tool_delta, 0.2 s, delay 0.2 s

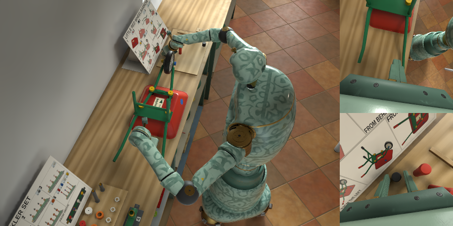R -23 1535 1625, -35 83 43, 78 0 62, 38. L -95 1347 816, 12 91 40, 95 1 -30, 0. Base. Camera 2391, 0 80 59, 100 0 0

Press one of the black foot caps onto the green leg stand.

R498500501500500500462 L500500500 B500500500
